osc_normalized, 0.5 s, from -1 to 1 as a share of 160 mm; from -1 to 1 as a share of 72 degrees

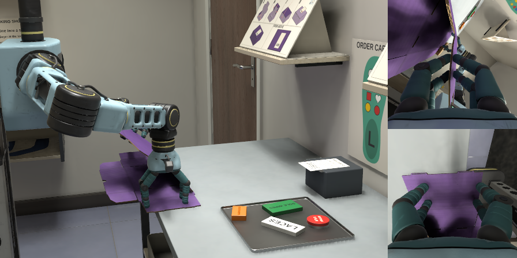R 365 -297 817, -2 0 -100, -100 1 2, 84, tips 19 -50 131, 19 50 131, -19 51 131, -19 -51 131. L 353 84 899, 13 -97 -20, 64 -8 77, 0, tips 18 7 130, 19 -7 131, -19 -7 130, -19 7 130. Base. Camera 137 -1579 1326, 23 94 -24, 97 -24 -3

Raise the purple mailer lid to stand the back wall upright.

[0.000, 0.000, 0.000, 0.000, 0.000, 0.000, -0.48, 0.000, 0.006, 0.003, 0.000, 0.000, 0.000, 0.000, 0.000, 0.000, 0.000, 0.000, 0.000, -0.088, -0.001, -0.130, 0.019, -0.140, -0.029, 1.00, 0.000, 0.000, 0.000, 0.000, 0.000, 0.000, 0.000, 0.000, 0.000, 0.000, 0.000, 0.000, 0.000, 0.000, 0.000]
